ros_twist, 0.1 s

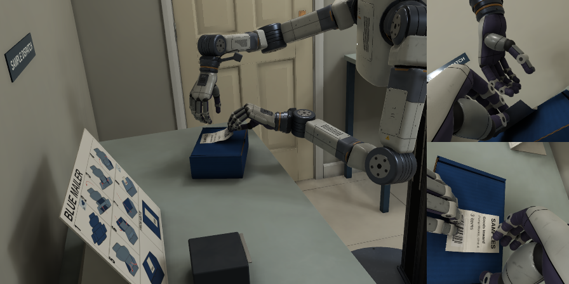R 592 -62 944, -13 -20 -97, 52 82 -24, 46, tips 15 17 125, 21 78 125, 4 77 126, -12 78 122, -27 80 109. L 530 -17 914, 85 -11 -51, -51 6 -86, 0, tips 15 -40 124, 21 -51 125, 4 -51 125, -13 -47 122, -27 -49 110. Base. Camera 514 1348 1440, 6 -92 -39, -100 -2 -9

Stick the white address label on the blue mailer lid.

right_twist: {linear: {x: -0.015, y: 0.022, z: -0.113}, angular: {x: 0.00, y: 0.00, z: 0.00}}
right_gripper: {position: 0.046}
right_thumb: {thumb_x: 0.000, thumb_y: 0.000, thumb_z: 0.000}
right_index: {index_x: 0.000, index_y: 0.000, index_z: 0.000}
right_middle: {middle_x: 0.000, middle_y: 0.000, middle_z: 0.000}
right_ring: {ring_x: 0.000, ring_y: 0.000, ring_z: 0.000}
right_little: {little_x: 0.000, little_y: 0.000, little_z: 0.000}
left_twist: {linear: {x: -0.003, y: 0.002, z: -0.007}, angular: {x: 0.01, y: -0.04, z: 0.01}}
left_gripper: {position: 0.000}
left_thumb: {thumb_x: 0.000, thumb_y: 0.000, thumb_z: 0.000}
left_index: {index_x: 0.000, index_y: 0.000, index_z: 0.000}
left_middle: {middle_x: 0.000, middle_y: 0.000, middle_z: 0.000}
left_ring: {ring_x: 0.000, ring_y: 0.000, ring_z: 0.000}
left_little: {little_x: 0.000, little_y: 0.000, little_z: 0.000}
cmd_vel: {linear: {x: 0.000, y: 0.000}, angular: {z: 0.00}}
